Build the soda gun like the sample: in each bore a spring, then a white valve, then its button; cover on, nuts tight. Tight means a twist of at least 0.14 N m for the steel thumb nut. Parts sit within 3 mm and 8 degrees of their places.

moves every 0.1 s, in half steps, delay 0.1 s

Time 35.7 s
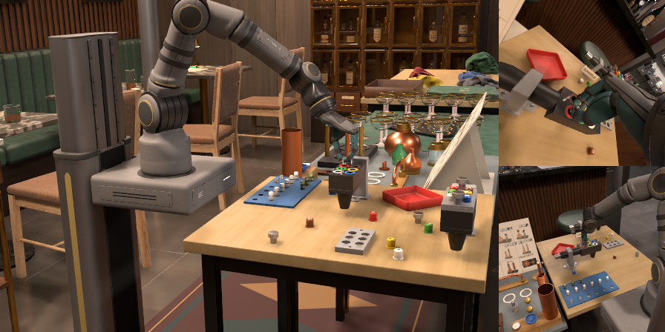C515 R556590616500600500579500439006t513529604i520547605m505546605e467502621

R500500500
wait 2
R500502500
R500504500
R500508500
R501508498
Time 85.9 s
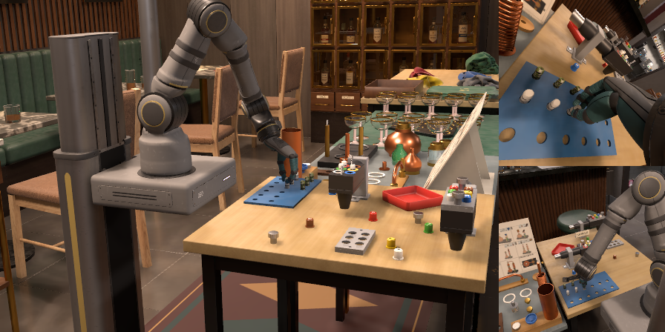C515 R523611655500600500568500426005t513530605i520547605m505549605e472502633

R540400456
R557396438
R573406422
R583416410
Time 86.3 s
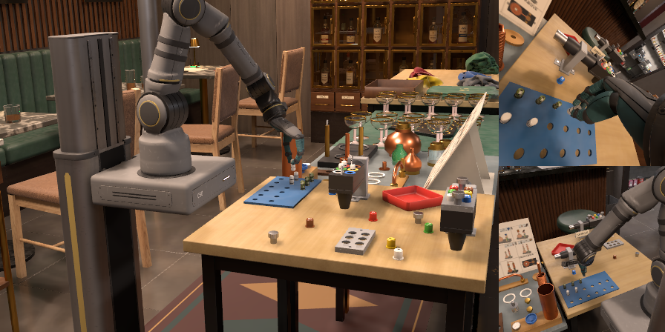C515 R530595648500600500568500426005t513530605i520547605m505549605e457497637

R590432402
R593444397
R597460394
R598474393500500500500e561526427
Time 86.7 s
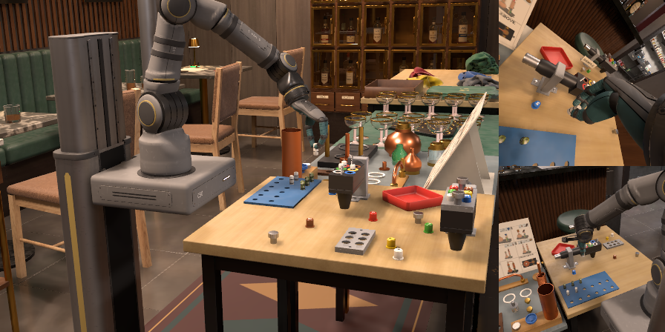C515 R544584632500600500568500426005t513530605i520547605m505549605e460498631

R592494399e565534425
R580512410e564538431
R558528437
R535536465
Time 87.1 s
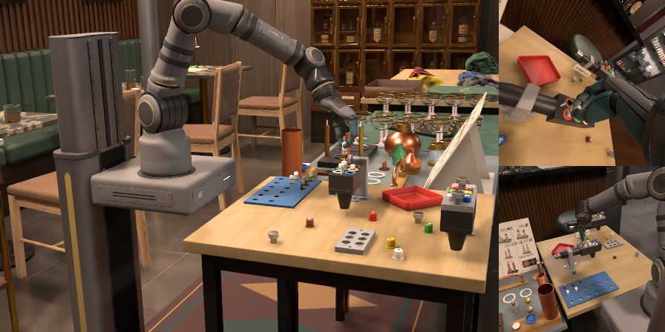C515 R559582616499600501568501426005t513530605i520547605m505549605e471504620

R514530485
hold
hold
hold
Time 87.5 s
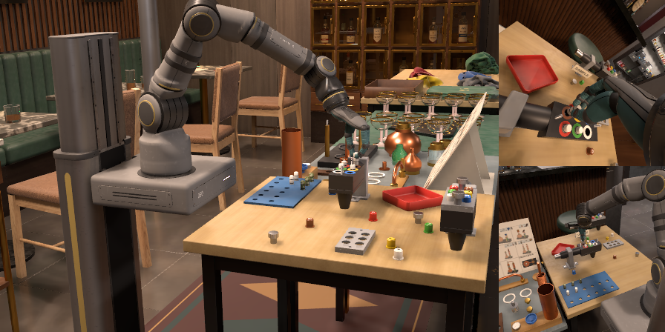C515 R562587613500600500568500426005t513530605i520547605m505549605e473505618

hold
R500500500
R499502502
R499506502
R500510500
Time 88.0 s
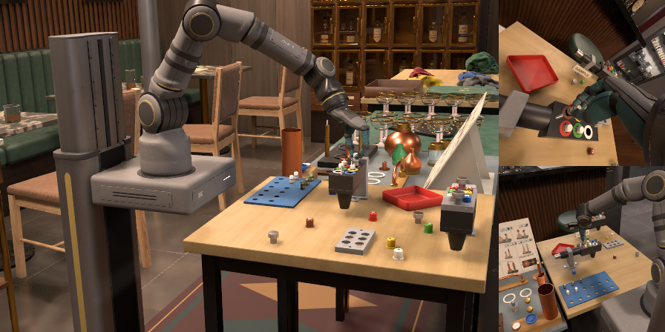C515 R562587614500600500568500426005t513530605i520547605m505549605e473505618

R500514500
R499516497
R498516499
R499512497t500504499i500498500m500498499
